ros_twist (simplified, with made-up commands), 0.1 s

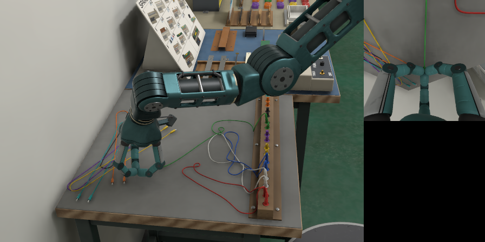R 616 219 28, 15 19 -97, -39 91 12, 3, tips 0 -10 136, 9 5 137, -8 4 135. Base. Camera 349 978 677, 16 -83 -54, -99 -16 -6

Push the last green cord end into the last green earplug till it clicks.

twist: {linear: {x: 0.001, y: 0.001, z: 0.039}, angular: {x: 0.00, y: 0.00, z: 0.00}}
gripper: {position: 0.000}
thumb: {thumb_x: 0.000, thumb_y: 0.000, thumb_z: 0.000}
index: {index_x: 0.000, index_y: 0.000, index_z: 0.000}
middle: {middle_x: 0.000, middle_y: 0.000, middle_z: 0.000}
cmd_vel: {linear: {x: 0.000, y: 0.000}, angular: {z: 0.00}}
